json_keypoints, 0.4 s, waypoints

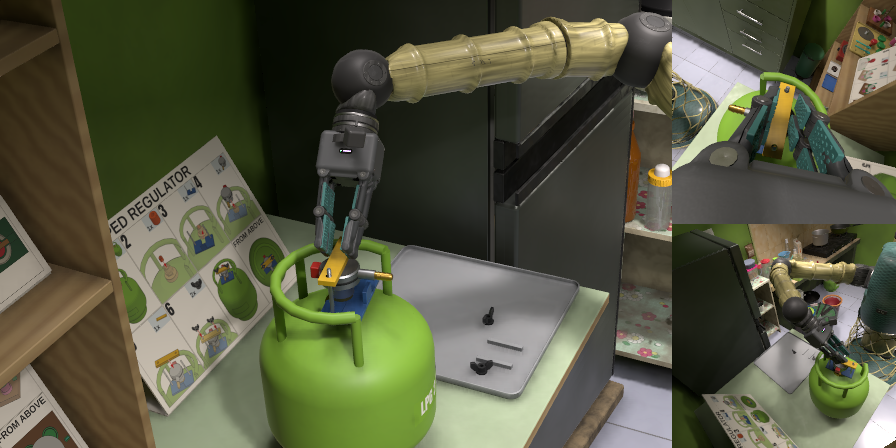R 747 27 355, -14 72 -68, 98 18 0, 23. Camera 131 1133 1167, 41 -74 -53, -89 -45 -7
{"arm": {"points": [763.0, -59.9, 436.6, 725.4, 23.0, 355.5, 767.9, 30.9, 355.4]}}

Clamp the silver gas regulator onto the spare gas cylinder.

{"arm": {"points": [762.6, -60.6, 431.0, 736.3, 24.4, 349.8, 756.3, 28.2, 349.8]}}
